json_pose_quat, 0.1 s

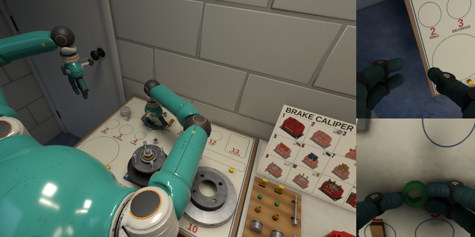R 557 40 4, -1 -1 -100, -1 100 -1, 24, tips 0 -22 129, 12 19 130, -12 18 130. L 417 304 211, 0 0 -100, -34 -94 0, 30, tips 0 24 146, 12 -23 146, -12 -23 147. Base. Camera -42 -337 710, 68 29 -67, 43 -90 5
{"right": {"position": [0.557, 0.040, 0.004], "rotation": [0.004, 0.006, -1.000, 0.006], "gripper": 0.024, "thumb": [0.000, -0.022, 0.129], "index": [0.012, 0.019, 0.130], "middle": [-0.012, 0.018, 0.130]}, "left": {"position": [0.417, 0.304, 0.211], "rotation": [0.001, -0.985, 0.175, 0.001], "gripper": 0.030, "thumb": [0.000, 0.024, 0.146], "index": [0.012, -0.023, 0.146], "middle": [-0.012, -0.023, 0.147]}, "base": [0.000, 0.000, 0.000]}

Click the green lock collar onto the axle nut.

{"right": {"position": [0.556, 0.040, 0.016], "gripper": 0.009, "thumb": [0.000, -0.014, 0.125], "index": [0.012, 0.011, 0.127], "middle": [-0.012, 0.011, 0.127]}, "left": {"index": [0.012, -0.022, 0.146], "middle": [-0.012, -0.022, 0.146]}}
